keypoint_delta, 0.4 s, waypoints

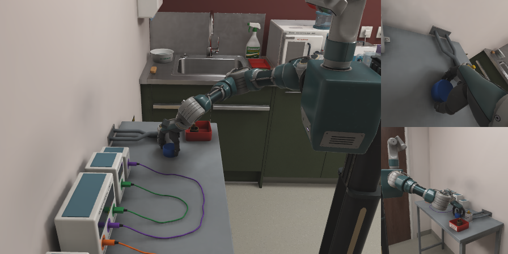R -70 664 1111, 0 100 0, -67 0 74, 59, tips 15 9 124, 24 83 125, 6 84 125, -10 40 66, -21 39 60. Base. Camera 685, 1 45 89, 100 -2 0

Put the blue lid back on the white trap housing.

R499500500488500515514500485t500510500i500494500m500494500r500500498l500500499 B500500500
